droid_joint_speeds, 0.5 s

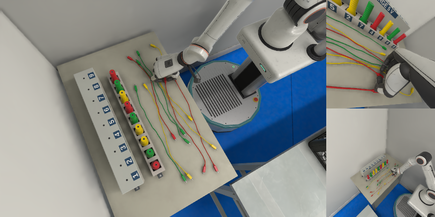R joints 7 38 124 43 -22 -23, 586 -97 1, -7 -9 -99, 94 -33 -3, 8, tips 24 45 156, 25 86 156, 9 62 105, -14 57 94, -30 56 85. Torso joints 580. Base. Camera 849 273 891, -20 -25 -95, -89 45 7

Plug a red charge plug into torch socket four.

[-0.02, 0.03, 0.04, -0.11, -0.16, 0.22, 0.94, 0.002, 0.001, -0.001, -0.002, 0.002, 0.000, 0.000, 0.000, 0.000, 0.000, 0.000, 0.000, 0.000, 0.000, 0.000, 0.000, 0.000, 0.000, 0.000]
